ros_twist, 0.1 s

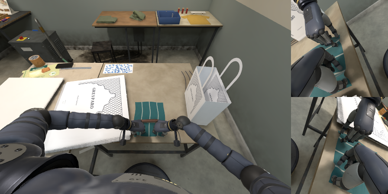R 381 -25 15, 0 0 -100, 4 100 0, 18, tips 15 23 124, 15 68 125, 6 44 74, -10 40 66, -21 39 60. L 358 101 15, 0 0 -100, -37 93 0, 15, tips 15 -23 124, 15 -63 126, 6 -44 74, -10 -40 66, -21 -39 60. Base. Camera 122 14 742, 59 12 -80, 19 -98 0

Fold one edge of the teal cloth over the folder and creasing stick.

right_twist: {linear: {x: 0.000, y: 0.010, z: 0.000}, angular: {x: 0.00, y: 0.00, z: 0.00}}
right_gripper: {position: 0.012}
right_thumb: {thumb_x: -0.002, thumb_y: 0.022, thumb_z: 0.001}
right_index: {index_x: 0.000, index_y: 0.000, index_z: 0.000}
right_middle: {middle_x: 0.000, middle_y: 0.000, middle_z: 0.000}
right_ring: {ring_x: 0.000, ring_y: 0.000, ring_z: 0.000}
right_little: {little_x: 0.000, little_y: 0.000, little_z: 0.000}
left_twist: {linear: {x: 0.004, y: -0.012, z: 0.001}, angular: {x: 0.00, y: 0.00, z: 0.00}}
left_gripper: {position: 0.015}
left_thumb: {thumb_x: 0.000, thumb_y: 0.011, thumb_z: 0.000}
left_index: {index_x: 0.000, index_y: 0.025, index_z: 0.003}
left_middle: {middle_x: 0.000, middle_y: 0.000, middle_z: 0.000}
left_ring: {ring_x: 0.000, ring_y: 0.000, ring_z: 0.000}
left_little: {little_x: 0.000, little_y: 0.000, little_z: 0.000}
cmd_vel: {linear: {x: 0.000, y: 0.000}, angular: {z: 0.00}}
